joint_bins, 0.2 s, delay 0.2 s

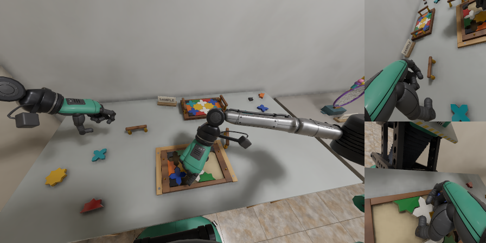R joints 74 55 -85 121 106 -74 -77, 296 -94 13, 1 0 -100, -73 69 -1, 19, tips 17 23 107, 17 68 108, 7 45 63, -10 42 56, -22 42 51. L joints 124 74 -122 114 110 -47 -29, 469 224 113, 1 0 -100, -52 85 0, 28, tips 16 -17 107, 16 -77 107, 6 -43 74, -10 -40 66, -22 -39 60. Torso joints 228. Base. Head -9 39. Camera 146 -13 458, 67 -12 -73, -16 -99 2

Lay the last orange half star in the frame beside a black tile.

132 142 137 132 136 130 140 76 127 125 128 127 133 127 128 127 132 128 128 132 128 127 132 128 128 128 128 128 128 128 74 128 128 128 128 128 128 128 128 128 128 128 128 128 128 128 128 128 128 128 128 128
